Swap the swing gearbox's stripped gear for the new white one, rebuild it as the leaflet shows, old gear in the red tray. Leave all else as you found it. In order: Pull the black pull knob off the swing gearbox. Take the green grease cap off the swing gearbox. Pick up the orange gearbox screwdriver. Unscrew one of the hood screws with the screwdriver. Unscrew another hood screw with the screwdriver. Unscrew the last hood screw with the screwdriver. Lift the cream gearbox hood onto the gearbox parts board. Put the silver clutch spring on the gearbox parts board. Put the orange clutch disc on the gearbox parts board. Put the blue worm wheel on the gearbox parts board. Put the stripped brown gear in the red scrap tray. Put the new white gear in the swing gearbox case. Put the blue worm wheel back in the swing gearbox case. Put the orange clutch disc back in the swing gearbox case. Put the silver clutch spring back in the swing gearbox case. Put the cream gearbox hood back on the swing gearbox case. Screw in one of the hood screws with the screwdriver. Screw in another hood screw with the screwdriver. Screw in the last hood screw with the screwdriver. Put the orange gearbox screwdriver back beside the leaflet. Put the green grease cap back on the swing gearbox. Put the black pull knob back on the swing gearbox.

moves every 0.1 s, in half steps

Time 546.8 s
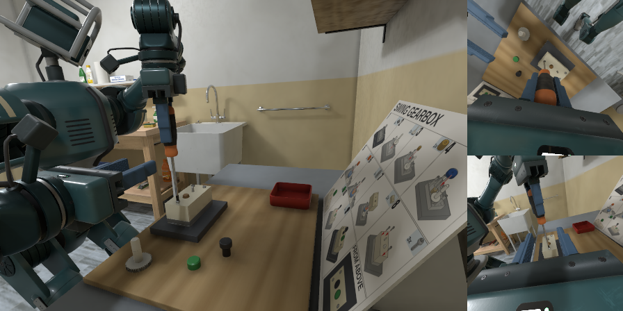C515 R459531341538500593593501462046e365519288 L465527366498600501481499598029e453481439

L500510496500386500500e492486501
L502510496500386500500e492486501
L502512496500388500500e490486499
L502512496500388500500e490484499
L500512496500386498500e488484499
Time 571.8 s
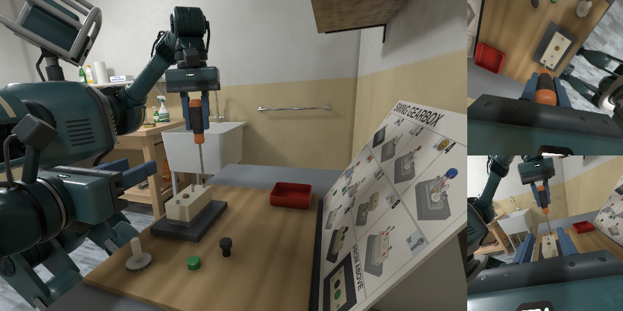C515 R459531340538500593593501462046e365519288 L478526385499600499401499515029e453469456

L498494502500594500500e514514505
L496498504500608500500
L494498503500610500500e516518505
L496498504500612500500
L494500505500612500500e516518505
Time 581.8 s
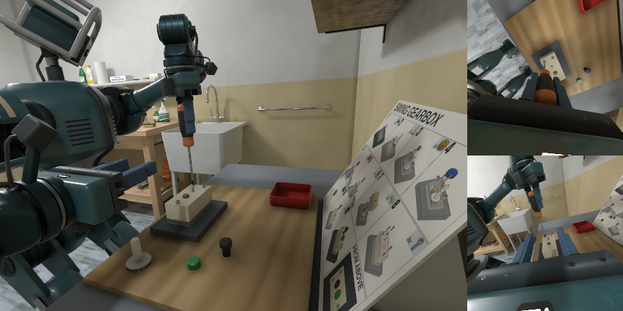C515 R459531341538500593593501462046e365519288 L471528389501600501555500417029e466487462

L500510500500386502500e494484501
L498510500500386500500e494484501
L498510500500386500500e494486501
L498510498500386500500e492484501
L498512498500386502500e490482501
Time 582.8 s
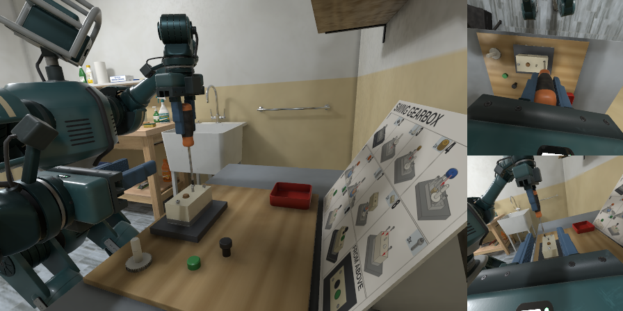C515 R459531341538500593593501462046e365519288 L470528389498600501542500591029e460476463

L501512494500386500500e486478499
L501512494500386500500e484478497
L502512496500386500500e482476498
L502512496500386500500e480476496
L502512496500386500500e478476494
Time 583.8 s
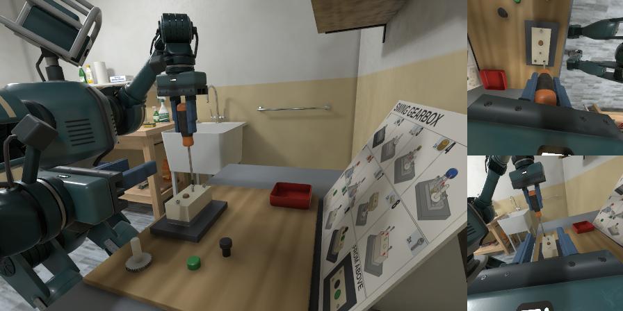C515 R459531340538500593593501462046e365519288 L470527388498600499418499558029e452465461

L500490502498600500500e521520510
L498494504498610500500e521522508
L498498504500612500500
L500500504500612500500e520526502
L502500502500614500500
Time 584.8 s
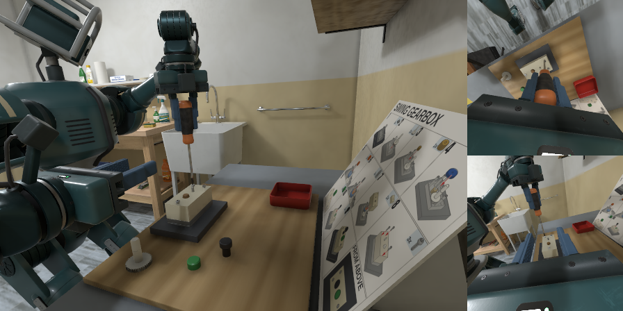C515 R459531340538500593593501462046e365519288 L470526389499600502592500538029e462479462

L504500500500612500500e510520499
L504500500500614500500
L502500498500614500500e508518499
L502500498500612500500
L502500498498612500500
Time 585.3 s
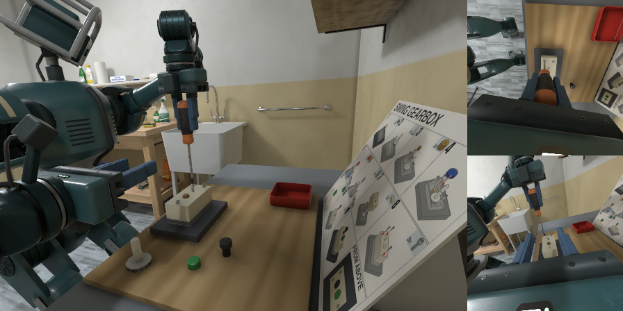C515 R459531340538500593593501462046e365519288 L471526389500600501577501437029e465484462

L502500498498614500500e508516501
L500500498500614498500
L498498496500612498500
L500500496500612500500e504516496
L500502496500614500500
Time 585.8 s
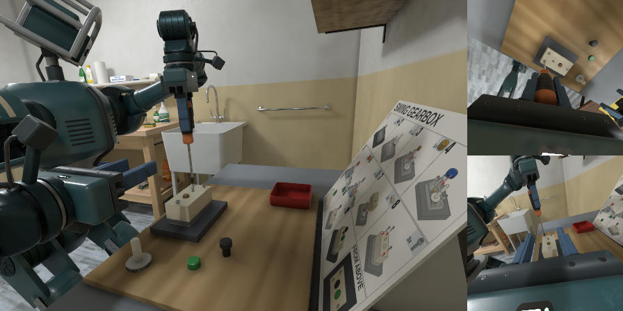C515 R459532340538500593593501462046e365519288 L472526388501600500481500402029e467489461

L498504498500608500500e500498502
L498512498500578500500
L500516500498546500500
L500512500498522500500e504506504
Le500498502
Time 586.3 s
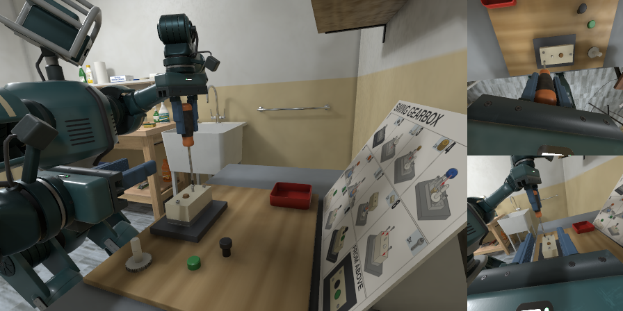C515 R459531341538500593593501462046e365519288 L471528388501600498434499425029e467490462

hold
hold
L502510500500452502500
L502510502500404502500
L502510502500388502500e496484504
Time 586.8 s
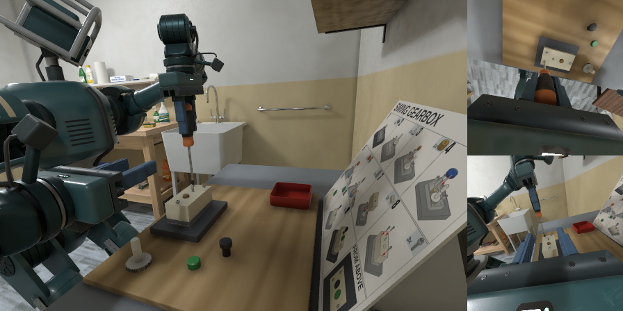C515 R459531341538500593593501462046e365519288 L471528388501600499473499404029e467489462

L502510502500386502500e494480503
L500510502500386502500e494482501
L500510500500386500500e492484501
L498510500500386500500e492484499
L498510500500386502500e492484501
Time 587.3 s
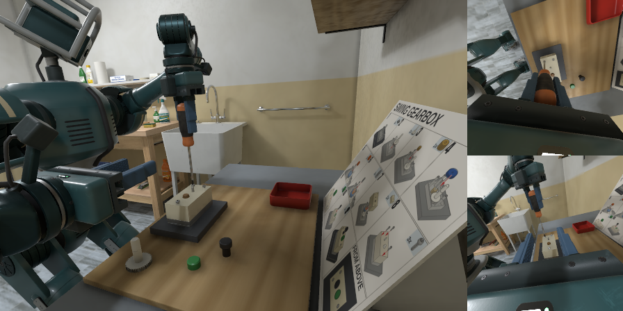C515 R459531341538500593593501462046e365519288 L471528389501600501571500430029e464483463

L498510500500386502500e492482501
L498510500500384500500e492482501
L498510498500386500500e490482501
L498510498500386500500e488482501
L498510498500386500500e488480501
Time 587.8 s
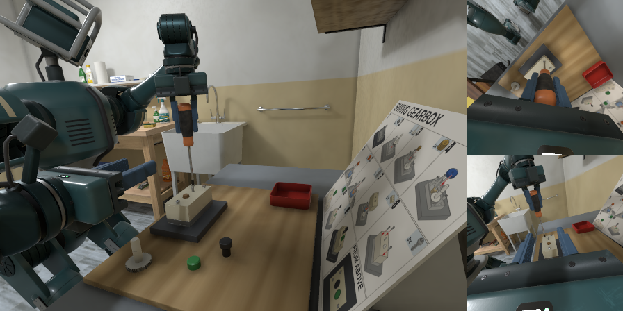C515 R459531341538500593593501462046e365519288 L470528389499600502596500529029e461477463

L498512498498386500500e488478501
L498512498498386500500e486478499
L500512496500386500500e484480497
L501512494500386500500e482478494
L500512496500386500500e482476494
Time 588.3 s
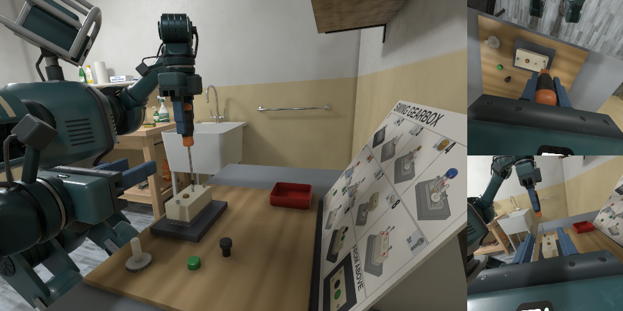C515 R459531341538500593593501462046e365519288 L470528389498600501521499598029e456471462

L500512496500386500500e480476494
L500512496500386500500e478476494
L502512496500386500500e477478492
L502512496500386500500e488488495
L502512496500386500500
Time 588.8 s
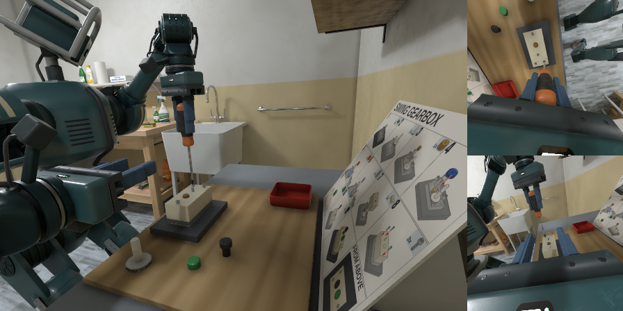C515 R459531340538500593593501462046e365519288 L470528388498600499425499566029e451465461

L502510496500398500500
L502504498500460500500
L500496500500530500500
L500492502500578500500e517516507
L500490502500600500500e519520508
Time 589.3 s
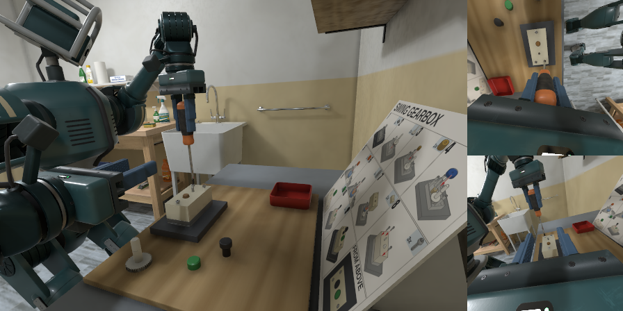C515 R459531340538500593593501462046e365519288 L470527388498600499431499573029e451465461

L498494502500610500500e524524506
L500498502500612500500
L500500504500612500500e522526506
L500500504500614500500
L500500504500614500500e518524502
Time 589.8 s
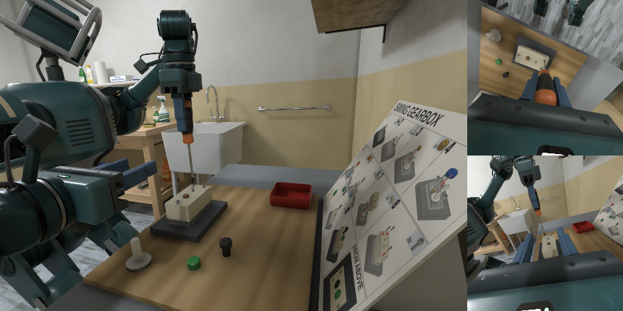C515 R459531340538500593593501462046e365519288 L470526389498600501532500595029e457472462

L502500502500612500500
L504500502500612500500e510514499
L504500502500612500500
L502498500500612500500e510516501
L502500500500612500500
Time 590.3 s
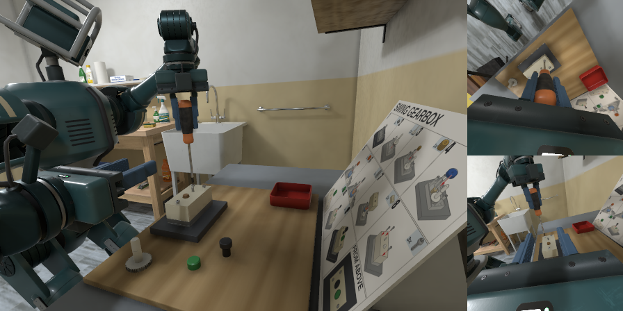C515 R459531340538500593593501462046e365519288 L471526389499600502598500518029e461477463

L502500500500614498500e512520499
L504500500500612498500
L502500498500612500500e510520499
L502500496500612500500
L502500496500612500500e508518499
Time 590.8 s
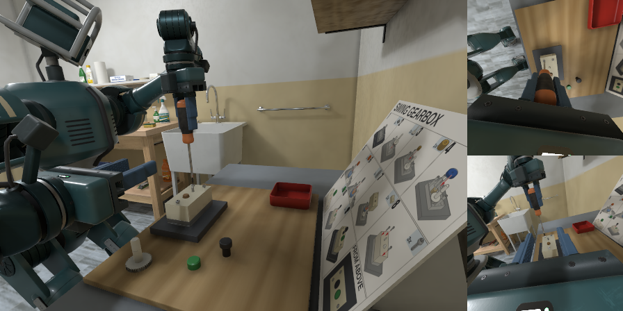C515 R459531340538500593593501462046e365519288 L471526389501600501562500422029e464483462

L500500498500614500500
L500498498498614500500
L500500498500612500500e506518499
L500502496500612500500
L498506496500608500500e506516497
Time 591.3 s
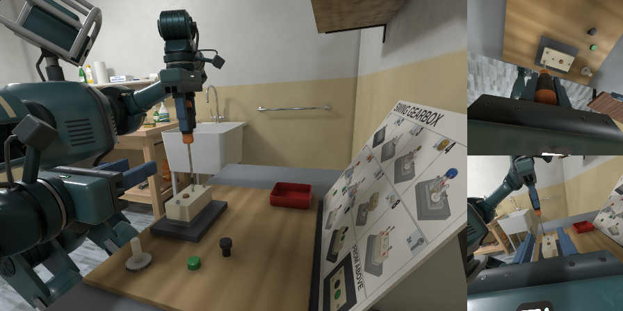C515 R459531340538500593593501462046e365519288 L471526388501600499461499408029e466489462

L498512498500580500500
L498518500498546500500
L500512500498520500500
L500510500500506500500
hold
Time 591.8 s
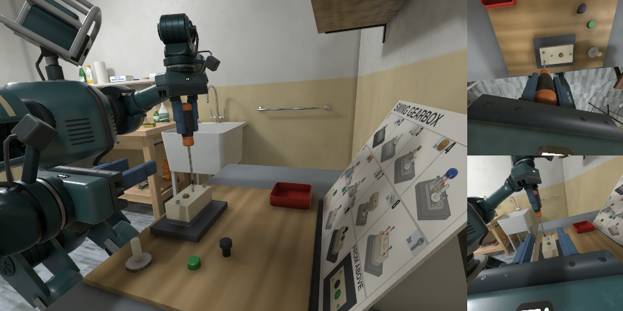C515 R459531340538500593593501462046e365519288 L471528388501600498434499425029e468491462

hold
L502510500500452502500
L502510500502404502500e496490502
L502510502502388502500e494484503
L500510502500388500500e494484503
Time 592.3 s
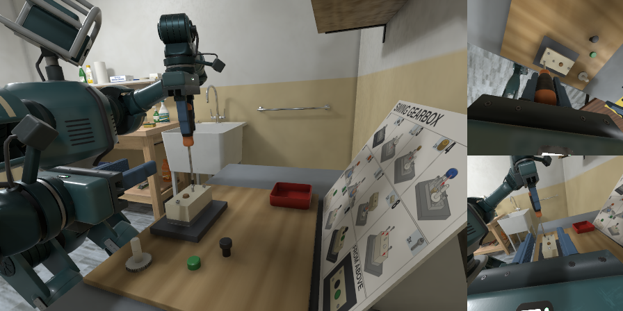C515 R459531340538500593593501462046e365519288 L471528389501600499494499400029e467489462

L500510502500388500500e496488504
L500510502500386502500e494484501
L500510502500386502500e494482501
L498510500500386502500e494484501
L498510500500386500500e492484501
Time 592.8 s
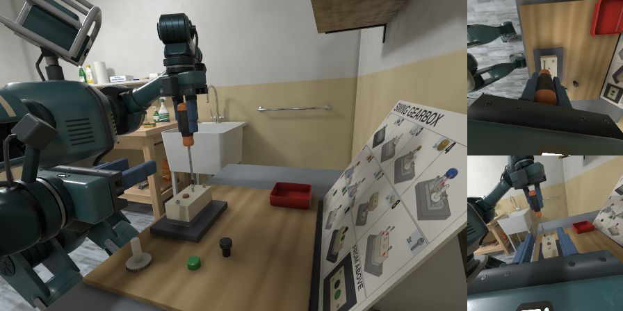C515 R459531341538500593593501462046e365519288 L471528389501600501584500446029e464483463

L498510500500386500500e492484501
L498510498500386500500e490482501
L498512498500386500500e490480501
L498512498500386500500e490482501
L498512498498386500500e488480501
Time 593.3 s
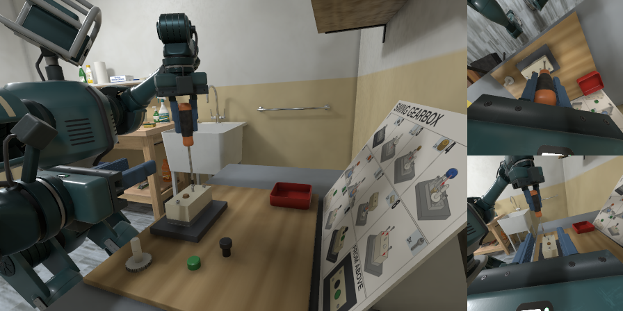C515 R459531341538500593593501462046e365519288 L470528389499600502588500547029e461478463

L500512496500388500500e488482501
L500512496500388500500e486480499
L500512496500386500500e484478499
L500512496500386500500e484476499
L500512496500386500500e482476498
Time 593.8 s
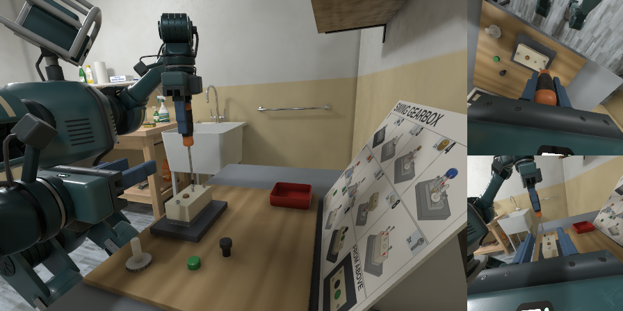C515 R459531341538500593593501462046e365519288 L470527389497600501502499600029e457471462

L500512496500386500500e480476496
L502512496500388500500e478476494
L502512496500386500500e477476492
L502512496500386500500e475476490
L502512496500386500500e473476488
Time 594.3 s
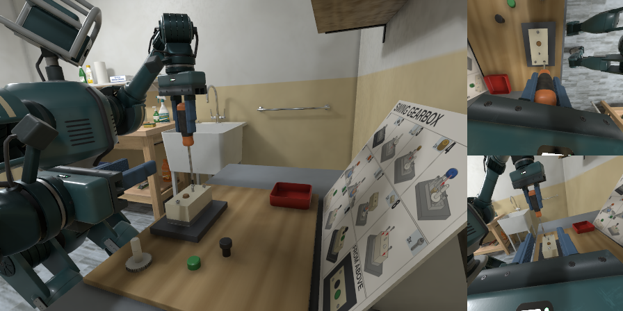C515 R459531341538500593593501462046e365519288 L470527388498600499414499552029e450464460

L502512496500386500500e471476486
L504512498500394500500e473478486
L502512498500434500500e483488491
L502512500500474500500e494496496
hold
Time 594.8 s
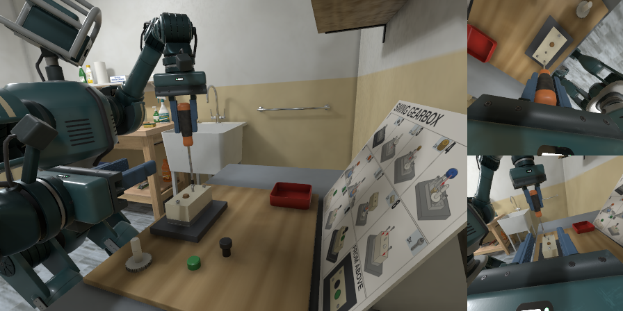C515 R459531340538500593593501462046e365519288 L471527388499600498400499493029e445459458

hold
R502502500500500500530 L500506500500506500500
L500498500500514500500
R500500500 L500492500500520500500
L500482502500520500500
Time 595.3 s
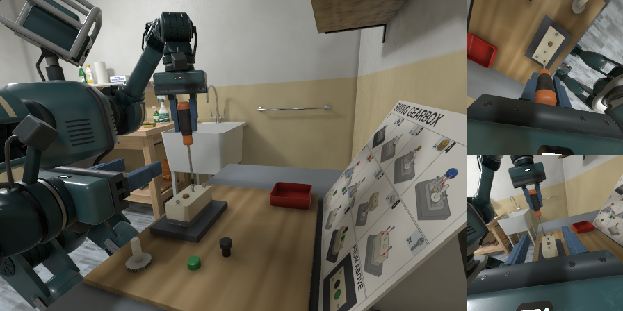C515 R459531340538500593593501462070e365519288 L470526388499600498400499505029e445460459

R501502506494498501500 L501472506500512500500
R503508512486498505500 L505466512
R506512521477500510500 L515474539e497488534
R508514525471500512500 L524488568e501488556
R510516527467500513500 L533498589e506492575
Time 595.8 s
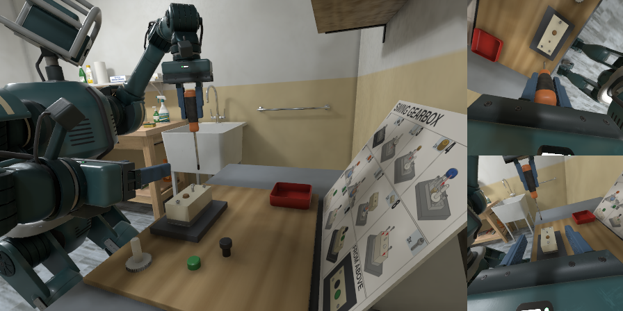C515 R460534345536521591593501463076e366519288 L474521399499600498400499508029e445458467

R508516527467500513500 L538500598e515506586
R508514525467500513500 L540500600e518516592
R508516525465500513500 L538500598
R508516525465500513500 L529500579
R506516525467500513500 L520500554
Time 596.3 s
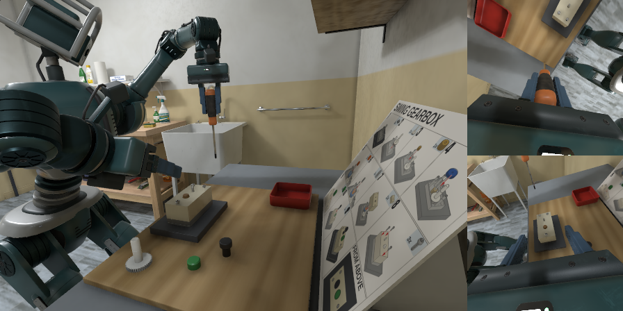C515 R462539352531553579593501463076e373518287 L484521423499600498400499508029e448461489

R506516525467500513500 L510500527
R506516523467500513500e550484504 Le500500502
R506514523467500513500
R506514523465500513500
R506516523465500515500
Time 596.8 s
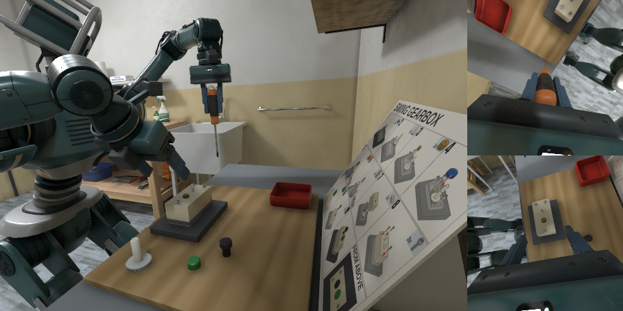C515 R464543359522579557593501462076e388514289 L485521425499600498400499508029e448461492

R506514523467500515500
R504512520467500513500
R504512520467500513500
R504510520467500513500
R506510523465498513500
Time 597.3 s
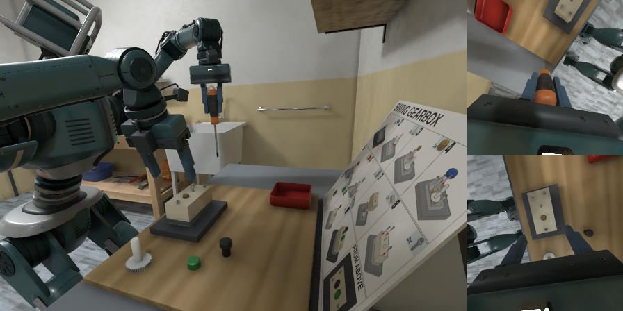C515 R466546364510595529593501462076e406508296 L485521425499600498400499508029e448461492

R506510523465498513500
R506512523467500513500e564466550
R509524531471500512500
R513534541475500510500
R513536539485500507500
